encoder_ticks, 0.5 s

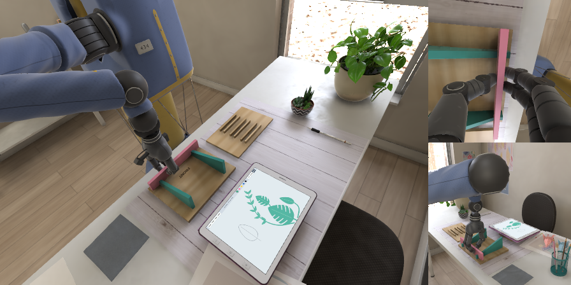R joints 118 58 -125 138 -72 7 -18, 490 -311 57, -9 3 -100, -99 -6 9, 6, tips 0 -14 176, 15 14 178, -15 13 178. Torso joints 548. Base. Camera 1013 -506 698, -53 45 -72, 73 67 -12
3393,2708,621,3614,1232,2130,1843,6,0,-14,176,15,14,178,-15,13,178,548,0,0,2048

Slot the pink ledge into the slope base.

3386,2710,619,3612,1234,2123,1840,0,0,11,162,15,-6,169,-15,-7,168,548,0,0,2048
